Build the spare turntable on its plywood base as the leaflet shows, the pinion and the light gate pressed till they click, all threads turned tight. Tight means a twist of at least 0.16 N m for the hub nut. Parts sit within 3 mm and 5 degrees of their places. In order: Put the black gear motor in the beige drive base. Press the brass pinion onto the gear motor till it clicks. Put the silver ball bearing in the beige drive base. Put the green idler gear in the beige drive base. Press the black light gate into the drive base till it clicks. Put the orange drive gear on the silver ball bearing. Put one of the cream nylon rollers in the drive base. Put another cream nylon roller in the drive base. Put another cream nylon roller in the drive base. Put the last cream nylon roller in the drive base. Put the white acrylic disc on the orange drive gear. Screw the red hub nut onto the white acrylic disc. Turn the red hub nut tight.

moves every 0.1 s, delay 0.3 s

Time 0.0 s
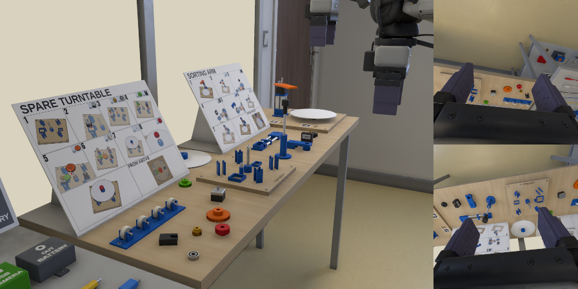C517 R567510523500600500453500412094e634476568 L576535435500600500453500412094e610488360

hold
B500504500
B500514500
B501528500
B502541500
B501551500
B501558500
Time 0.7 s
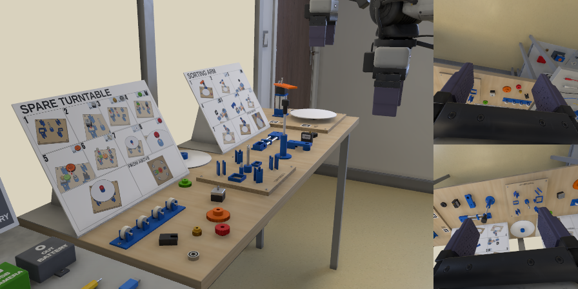C517 R566510520500600500453500412094e633476566 L575535432500600500453500412094e609488358

B502562500
B502562500
B502559500
B502552501
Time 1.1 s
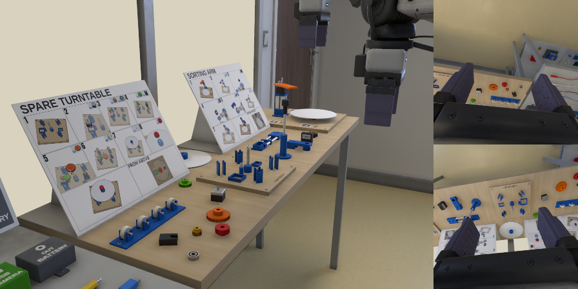C517 R555510500500600500453500412094e623476548 L564535412500600500453500412094e599488341

B501542501
B501530500
B501516499
B500504497
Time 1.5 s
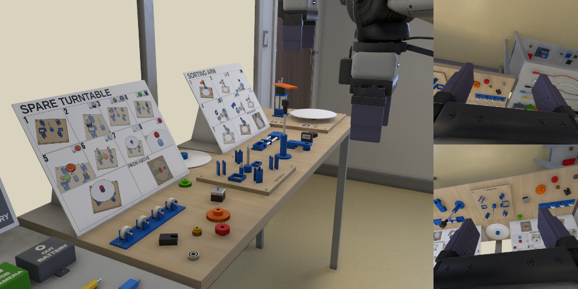C517 R542510478500600500453500412094e610476526 L551534390500600500453500412094e587488319

B499499489
B500499477
B500500465
B500500453
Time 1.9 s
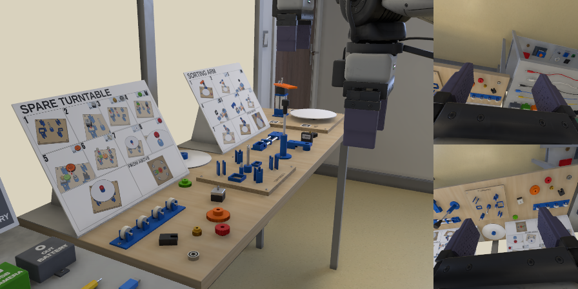C517 R539510474500600500453500412094e606476519 L548535386500600500453500412094e582488312

B500500443
B500501435
B500501429
B500500424
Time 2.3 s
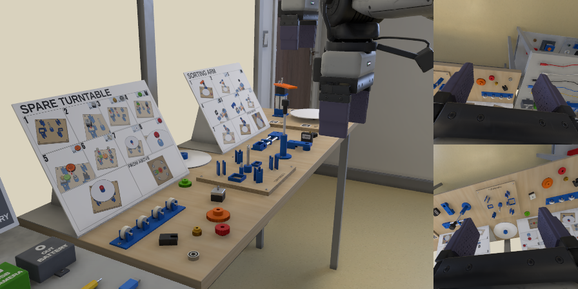C517 R545510489500600500443500418094e615476525 L543535401500600500443500418094e571488321

B500500422
B500500421
B500500423
B500500426
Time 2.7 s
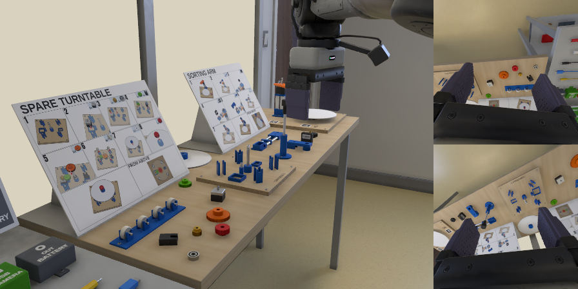C517 R560510514500600500427500432094e635476534 L539535428500600500427500432094e550488343

B500500431
B500500438
B500500448
B500500458
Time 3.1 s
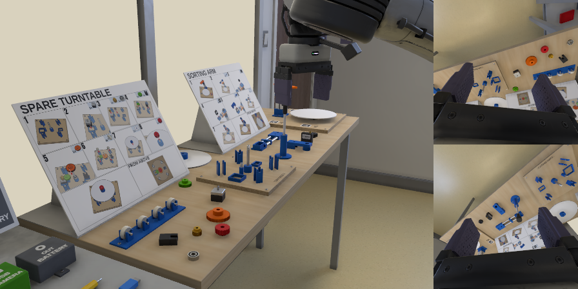C517 R580510536500600500413500450094e659476539 L541535457500600500413500450094e532487373

B500500470
B500500482
hold
hold
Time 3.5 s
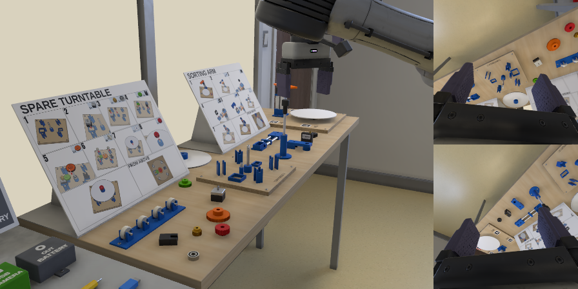C517 R596510548500600500407500463094e676476539 L546535476500600500407500463094e524488395

hold
hold
hold
L488510501500505500466
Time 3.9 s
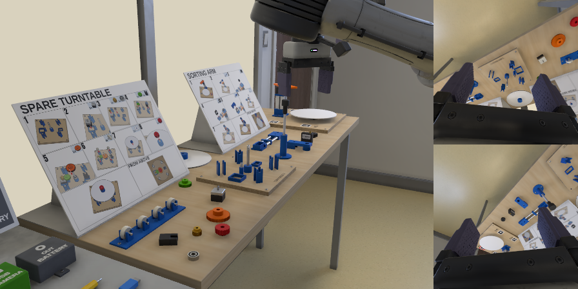C517 R599510550500600500406500465094e679476539 L547535478500600500406500465094e523488400

L476521501500510500500
L466531502500513500500
L461535503500515500500
L458537503500517500500
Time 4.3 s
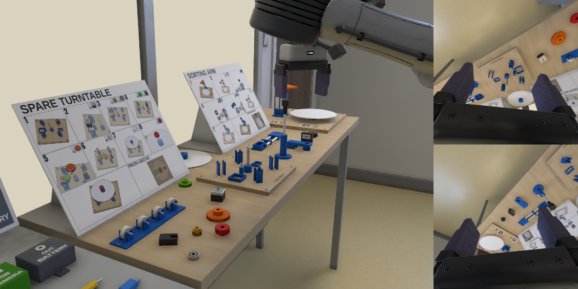C517 R599510550500600500406500465094e679476539 L543538478500600500405500470094e523490400

L458537503500517501500
L458537502500517501500
L458538502500517501500
L458537503500517501500
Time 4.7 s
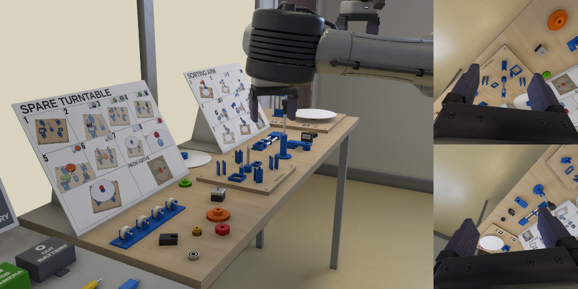C517 R599510550500600500406500465094e679476539 L527552480501600500400501492073e520504398

L459537504500516501500
L463538504501515501500
L470539503501512500500
L481536501500508500500
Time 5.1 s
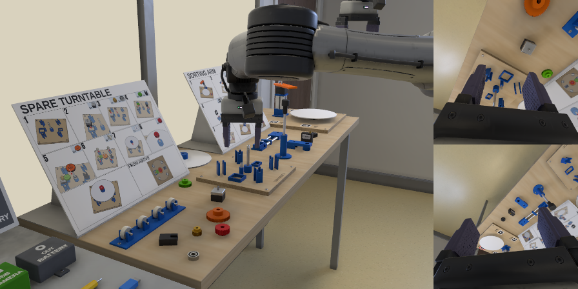C517 R599510550500600500406500465094e679476539 L510568481501600499401501517060e519504401

L491529501500504501500
L497517501
hold
L500500501
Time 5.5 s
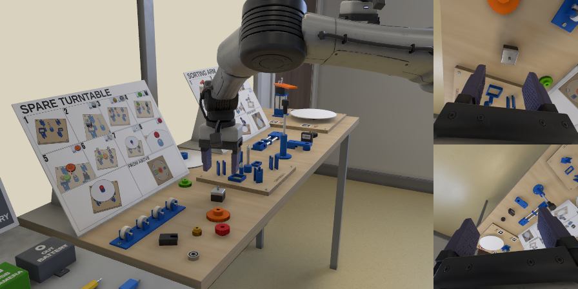C517 R599510550500600500406500465094e679476539 L499584482501600499405501531060e518500411

hold
L500501500500500500484
L499507498
L497514495500499500500
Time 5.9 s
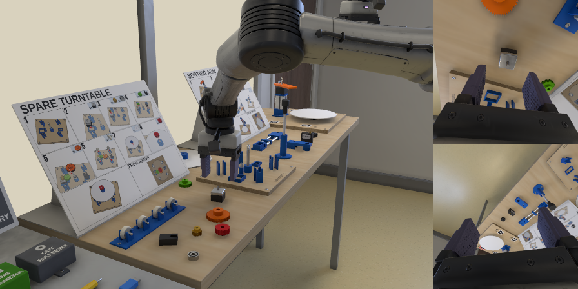C517 R599510550500600500406500465094e679476539 L499586482500600500405500532060e518500414

L497519496
L498520497
L499519499
L500516499
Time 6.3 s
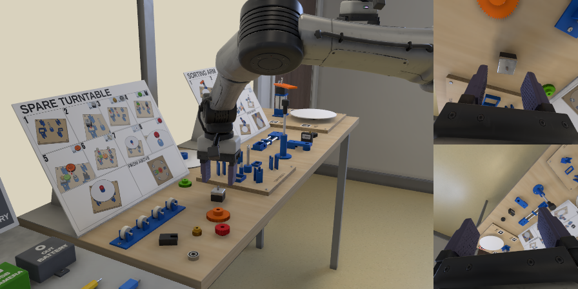C517 R599510550500600500406500465094e679476539 L498590481500600500405500531050e518501414

L500509500
hold
hold
L500500500
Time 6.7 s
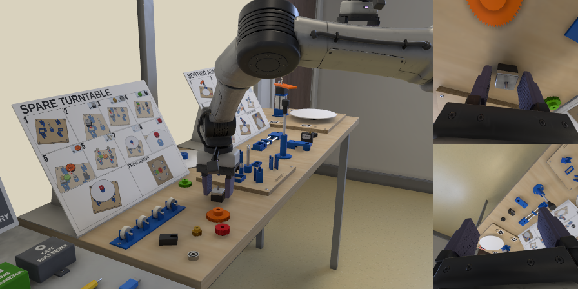C517 R599510550500600500406500465094e679476539 L498598480500600500405500531044e517502418

L500500500500500500472
hold
L500500500
hold
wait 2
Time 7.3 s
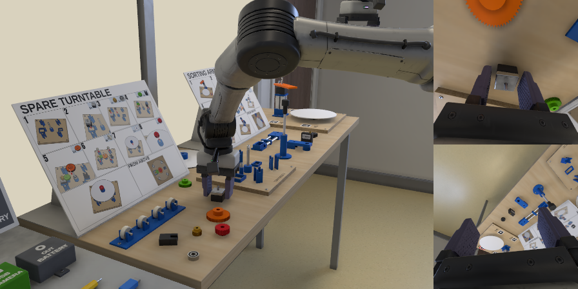C517 R599510550500600500406500465094e679476539 L497598481500600500405500531044e517502419

hold
hold
L500498500
L502485504500501500500
L505472510500502500500
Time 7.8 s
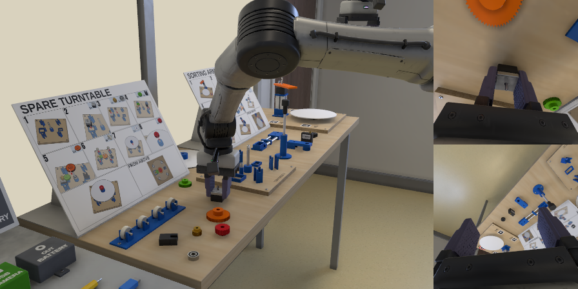C517 R599510550500600500406500465094e679476539 L497598481500600500405500531030e517502419

L512471525500506500500
L519479539500509500500
L524488549500511500500
L524497549500511499500
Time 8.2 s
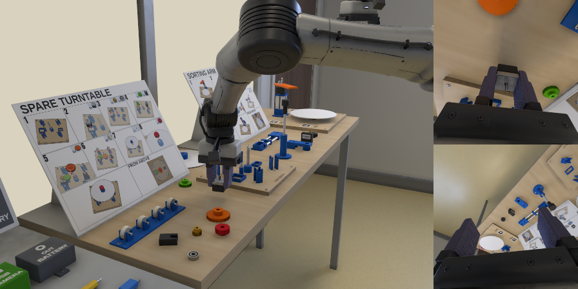C517 R599510550500600500406500465094e679476539 L499591483500600500406500533030e517501417

L519507538500509499500
L513512524501506500500
L506509511
hold
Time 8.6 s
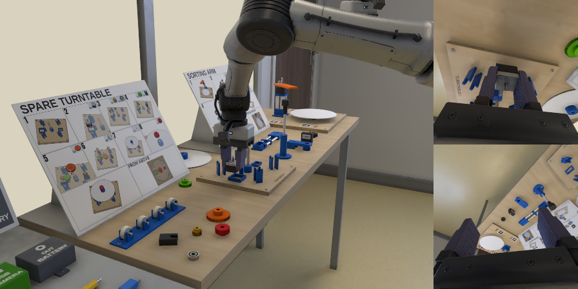C517 R599510550500600500406500465094e679476539 L509587503500600499412501547030e519494434

hold
hold
hold
hold
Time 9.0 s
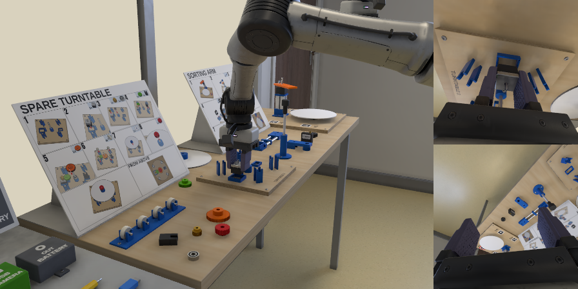C517 R599510550500600500406500465094e679476539 L512590507500600500414500550030e520495442

L500501499
L499504499
L499505499499499500500
L499505499
L499505500
L499506500
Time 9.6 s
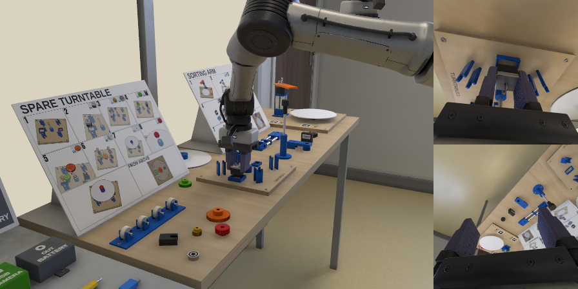C517 R599510550500600500406500465094e679476539 L511591507500600500414500550030e520495442

L500506500e501500505
L500506500e502498506
L500505500e502498506
L500505500e501500505
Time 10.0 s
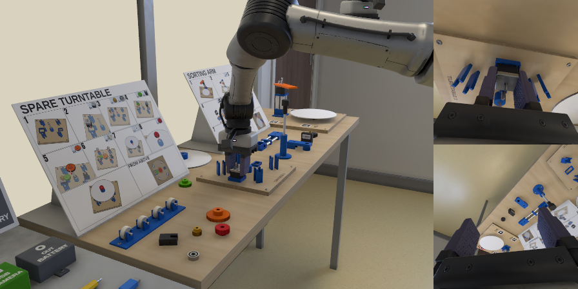C517 R599510550500600500406500465094e679476539 L511593507500600500413500550030e520496443

Le501499504
L500500500
hold
hold
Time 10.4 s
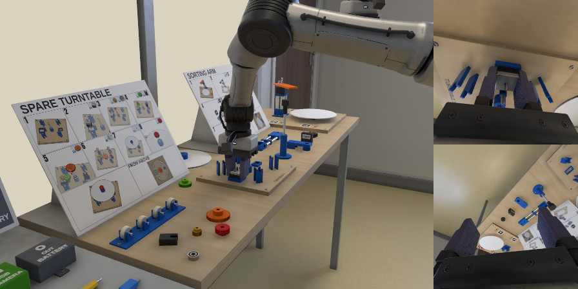C517 R598510550500600500406500465094e679476539 L511595507500600500413500550030e521496446

hold
hold
hold
L500500500500500500510
L500500499
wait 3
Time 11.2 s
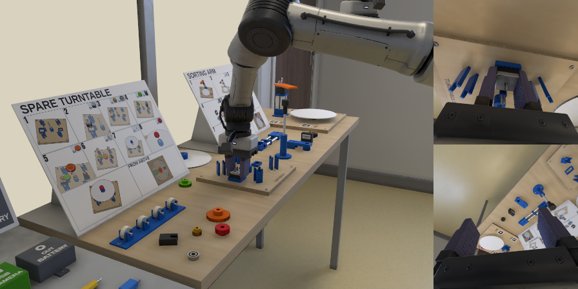C517 R599510550500600500406500465094e679476539 L511595507500600500413500550030e521495446

hold
L500499500
L498488495500499500500
L495477487
L489479472500497500500
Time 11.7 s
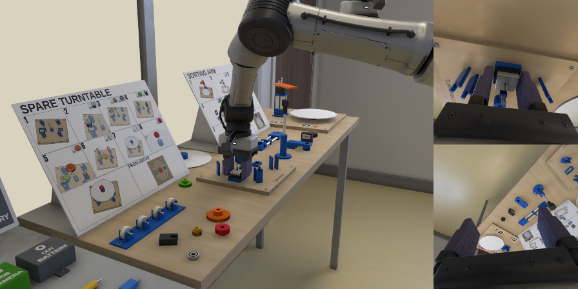C517 R599510550500600500406500465094e679476539 L511595506500600500413500550040e521495446

L485490457500495500500
L484498449500494500500
L484500449500495500500
L487500460500496500500
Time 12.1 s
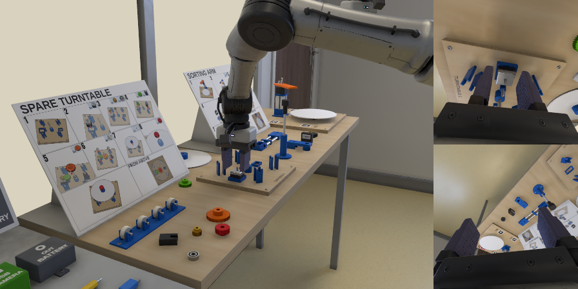C517 R599510550500600500406500465094e679476539 L509588501500600500412500548040e520492437

L490501472500497500500e501521461
L492500478499498500500e502525465
L493500479499498500500e503522471
L493500478500498500500e504505480
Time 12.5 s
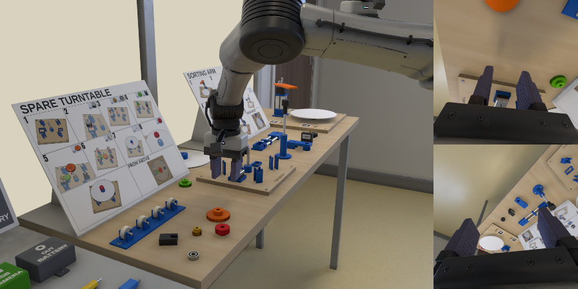C517 R599510549500600500406500465094e679476539 L502587481500600501409500541040e518497414

L491501474500497500500e505480491
L489500469500496500500e506465498
L487499464499496500500e508467494
L485499457499495500500
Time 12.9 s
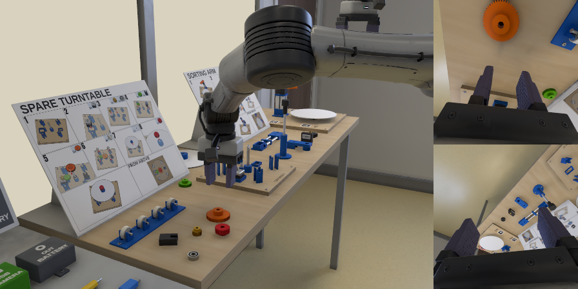C517 R599510550500600500406500465094e679476539 L499588472500600500408500538040e519505401

L484501451500495500500
L483503449500495500500
L484506454500495500500
L489514469500496500500
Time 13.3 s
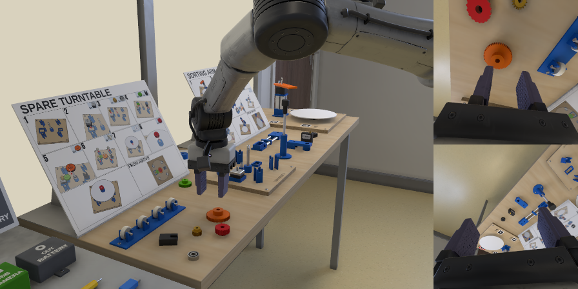C517 R599510550500600500406500465094e679476539 L493588457500600500405500532040e522492399

L495520484
L499515495
L501505499499500500500
hold
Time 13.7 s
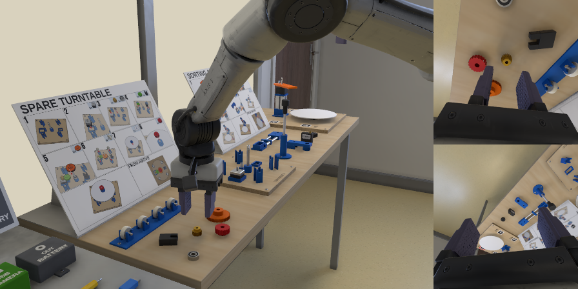C517 R599510549500600500406500465094e679476539 L486590438500600501403500526040e525487394

hold
L500508500500500500489
L500515501
L500513501
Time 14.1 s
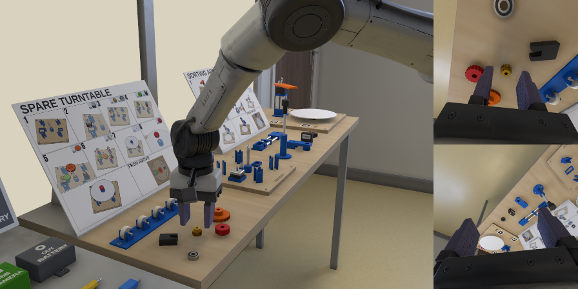C517 R599510550500600500406500465094e679476539 L486594437500600500403500525040e524490395

hold
hold
hold
hold
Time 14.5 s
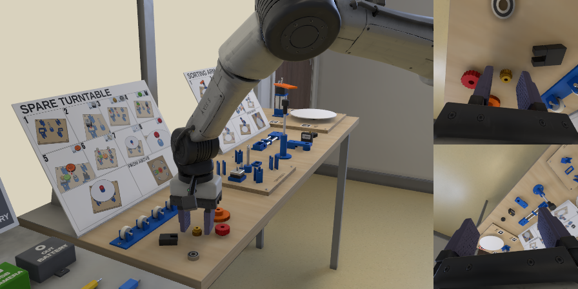C517 R599510550500600500406500465094e679476539 L486598437501600500403501525040e523493395

hold
L500500500500500500472
hold
hold
hold
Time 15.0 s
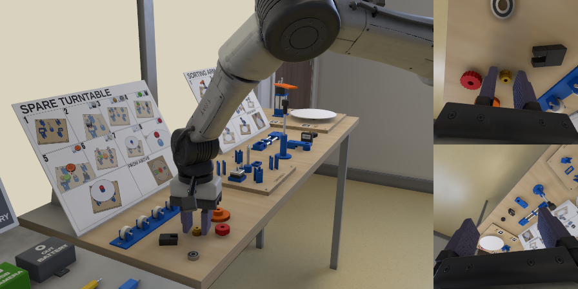C517 R599510550500600500406500465094e679476539 L486598437500600500403500525029e523493395

hold
hold
L501491501
L501477504
L503465512
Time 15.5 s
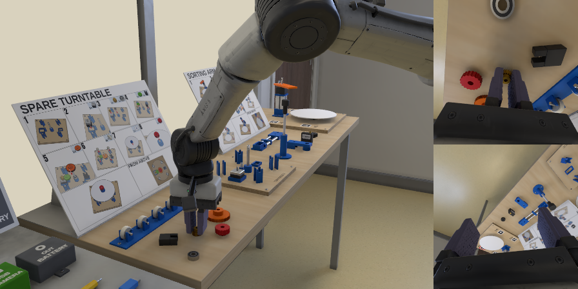C517 R599510550500600500406500465094e679476539 L486598437500600500403500525013e523493395

L508462525500500500500e506476505
L513470537e502485510
L516483547
L518493552
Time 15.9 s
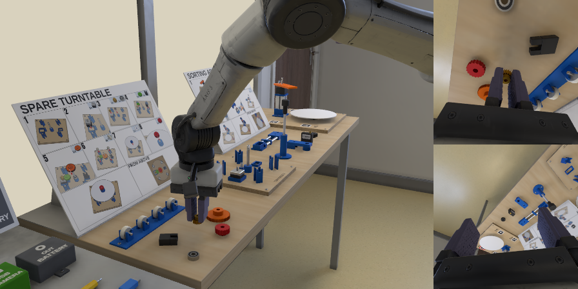C517 R599510550500600500406500465094e679476539 L487590440500600500403500525013e525487394

L518498553
L517500550e488526517
L515500544e490521520
L513499540e492510527
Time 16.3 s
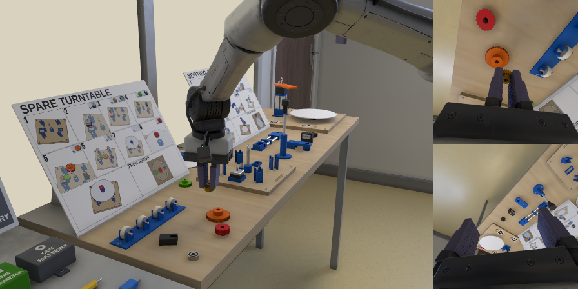C517 R599510550500600500406500465094e679476539 L493581458500600500403500526013e524486400

L513499543e496490542
L516499550
L518500555e503481562
L519500553e506486560
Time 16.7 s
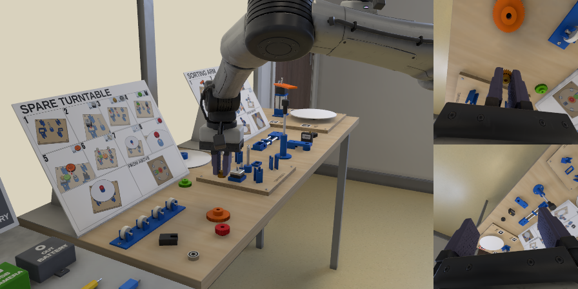C517 R599510550500600500406500465094e679476539 L500581477500600499403500525013e520495409

L515505542
L510512528
L505510514
L501504504
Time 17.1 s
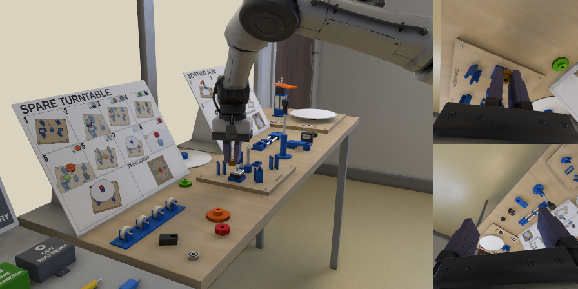C517 R599510550500600500406500465094e679476539 L508581498500600499403500525013e521487434

L499500500
hold
hold
hold
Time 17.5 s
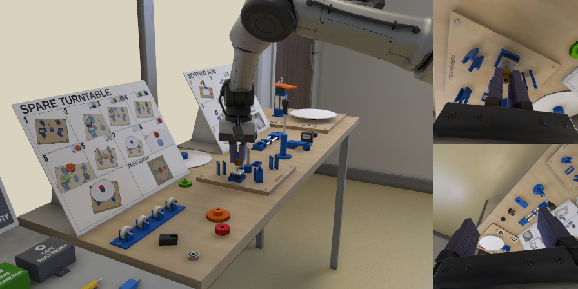C517 R599510550500600500406500465094e679476539 L511585506500600500403500525013e522488443

L500501500
L499503500
L499505500
L500505500
L500505500
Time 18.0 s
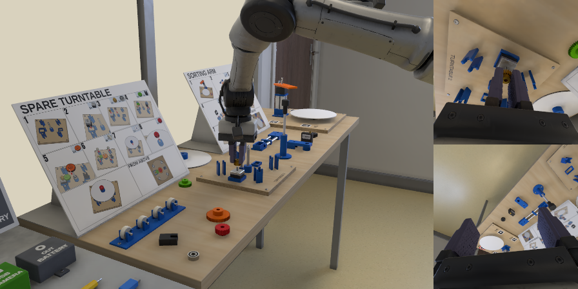C517 R599510550500600500406500465094e679476539 L511585506500600500403500525013e522488443

L500506500
L500506500
L500506500
L500506500
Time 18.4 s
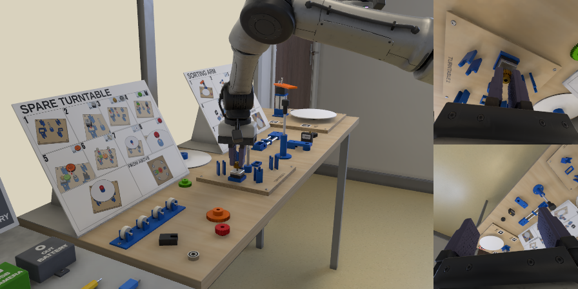C517 R599510550500600500406500465094e679476539 L511587506500600500403500525013e522489444

L500507500
L500510500
L501500500
hold
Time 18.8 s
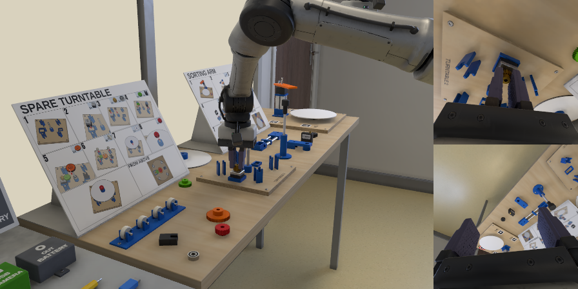C517 R598510550500600500406500465094e679476539 L511589506500600500403500525013e522490444

hold
hold
hold
hold
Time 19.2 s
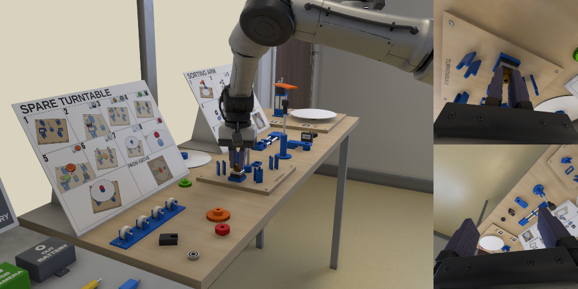C517 R599510550500600500406500465094e679477539 L511589506500600500403500525013e522490444

L500500500500500500523
hold
hold
hold
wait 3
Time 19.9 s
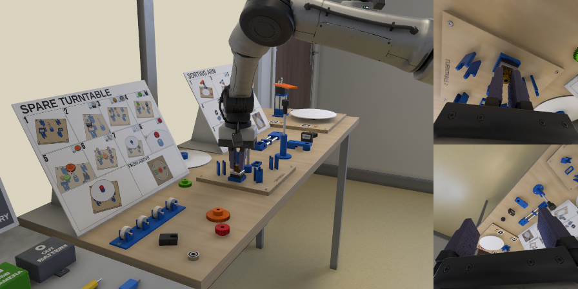C517 R599510550500600500406500465094e679476539 L511589506500600500403500525015e522490444

L498494494
L495486485
L491485470
L488493456
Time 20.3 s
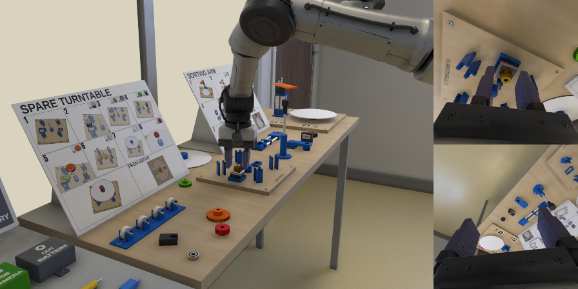C517 R599510550500600500406500465094e679476539 L511589506500600500403500525036e522490444

L487499449
L487501447e498511444
L487501448e503502452
L487501448e507492461
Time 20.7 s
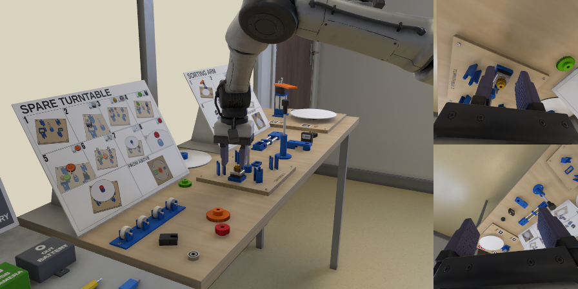C517 R599510550500600500406500465094e679476539 L507584495500600500403500525036e520489430

L486500448e510484469
L485499447e511484472
L486499447
L486500447
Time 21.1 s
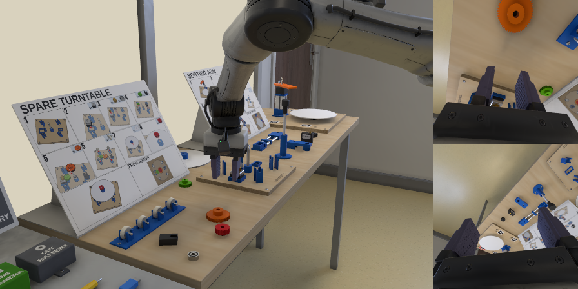C517 R599510550500600500406500465094e679476539 L501584473500600500403500526036e521490409

L486500446
L486500447
L486500447
L486501448
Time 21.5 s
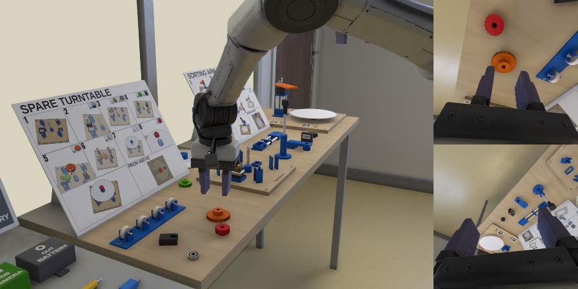C517 R599510550500600500406500465094e679476539 L495584451500600500403500526036e525483398

L487507452
L490518459
L493525472
L496527485
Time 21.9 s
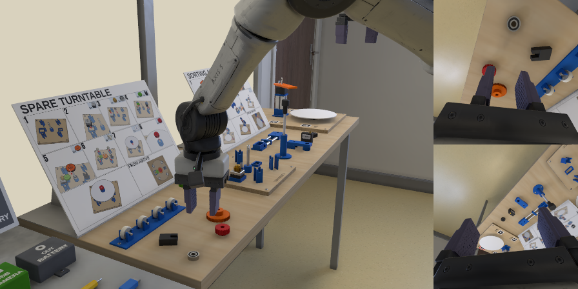C517 R599510550500600500406500465094e679476539 L489584428500600500403500525036e530479390

L499520495
L500509499
hold
L499500500
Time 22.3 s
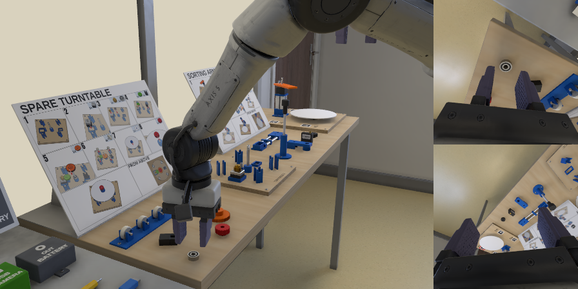C517 R599510550500600500406500465094e679476539 L485594416500600500403500526036e529484387

L500500500
L500505501e498501504
L500513501
L500514501
